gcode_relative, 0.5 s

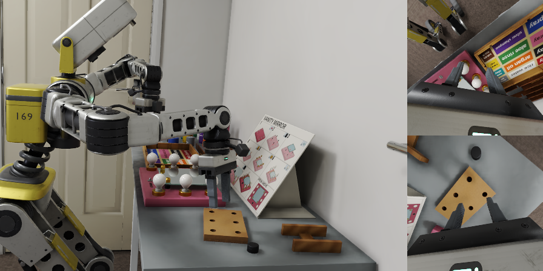R 460 -378 90, 12 -12 -99, -70 -71 0, 52. L 310 159 163, 0 0 -100, 75 66 0, 52. Base. Camera 205 -1303 430, 21 96 -18, 98 -19 8

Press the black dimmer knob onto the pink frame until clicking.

T1 G91 G1 X52.5 Y-82.6 Z-27.4 A-2.6 B-2.5 C-0.4 S51.8
